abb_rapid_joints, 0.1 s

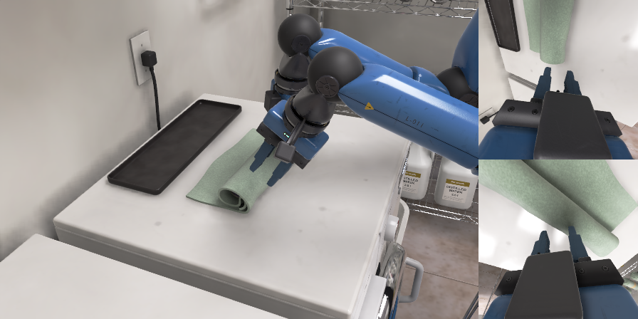R joints 14 13 106 -4 -113 -17, 501 -335 73, 9 -9 -99, 2 -100 9, 38. L joints -38 33 77 5 -80 -99, 579 -201 109, 34 -37 -87, -59 64 -50, 28. Torso joints 701. Base. Camera 773 442 560, -19 -82 -54, -97 25 -5
T_ROB_R: MoveAbsJ [14.0,13.1,106.5,-3.9,-113.1,-17.3], vmax, fine, tool0;
T_ROB_R: g_MoveTo 38.1;
T_ROB_L: MoveAbsJ [-38.3,32.9,76.8,4.6,-80.1,-98.6], vmax, fine, tool0;
T_ROB_L: g_MoveTo 27.8;
Set_torso [700.8];
Set_base [0.0,0.0,0.0];

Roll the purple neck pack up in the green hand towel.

T_ROB_R: MoveAbsJ [15.1,14.6,102.0,-2.2,-112.8,-18.0], vmax, fine, tool0;
T_ROB_L: MoveAbsJ [-38.3,33.0,76.7,4.7,-80.0,-98.6], vmax, fine, tool0;
Set_base [0.0,0.2,0.0];
